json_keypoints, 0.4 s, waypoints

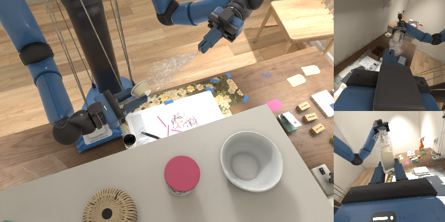R 504 79 405, -22 98 0, 97 22 -12, 28. L 455 292 479, 42 -87 -25, -90 -43 0, 2. Camera 890 5 1016, -44 18 -88, 34 94 2
{"right": {"points": [530.3, -38.3, 404.7, 480.8, 73.6, 407.7, 527.8, 84.0, 401.7]}, "left": {"points": [404.4, 397.1, 509.0, 445.1, 287.6, 479.5, 464.5, 296.9, 479.4]}}

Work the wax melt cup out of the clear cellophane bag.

{"right": {"points": [530.3, -42.9, 404.4, 485.7, 70.3, 406.9, 525.0, 78.7, 401.9]}, "left": {"points": [404.8, 396.5, 508.6, 446.2, 287.3, 479.1, 464.2, 296.0, 479.0]}}
